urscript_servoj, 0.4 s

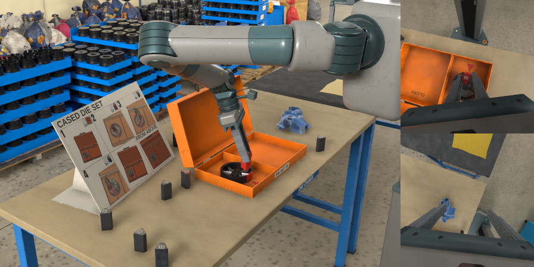R joints 113 79 -97 112 -80 102 -76, 469 -500 1159, 0 0 -100, -94 -35 0, 128. L joints 94 46 -126 125 -86 55 103, 381 198 892, -29 -18 -94, -53 85 0, 29. Torso joints 787. Base. Camera -526 1278 1589, 66 -63 -40, -69 -72 0
servoj([1.9691, 1.3833, -1.6970, 1.9615, -1.4039, 1.7846, -1.3332]) # right
rq_move(0) # right
servoj([1.6444, 0.8079, -2.2053, 2.1902, -1.5077, 0.9576, 1.8007]) # left
rq_move(198) # left
set_torso([0.787])
set_base([0.000, 0.000, 0.0000])

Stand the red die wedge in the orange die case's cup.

servoj([1.9730, 1.3817, -1.6946, 1.9598, -1.4007, 1.7899, -1.3327]) # right
servoj([1.6155, 0.8083, -2.1975, 2.1915, -1.5601, 0.9577, 1.8279]) # left
rq_move(218) # left
set_torso([0.785])
